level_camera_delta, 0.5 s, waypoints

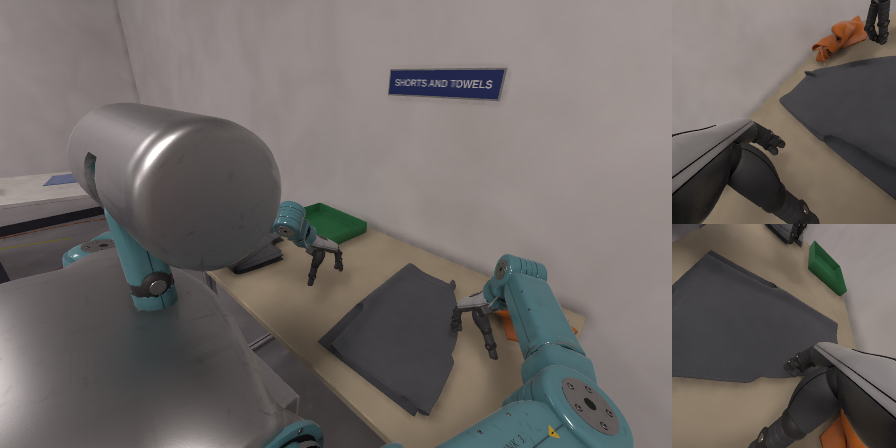R 331 538 527, 13 97 -21, -32 25 91, 96, tips 15 -11 123, 21 105 124, 4 105 126. L -19 495 721, 0 100 0, -72 0 -69, 94, tips 15 8 124, 21 -102 126, 4 -101 125. Base. Camera 1438, 1 42 91, 100 -2 0

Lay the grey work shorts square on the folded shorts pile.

R469497526518560502500t500500500i500499501m501499500 L587525500500500500502t500501500i500499500m500497500 B500500500
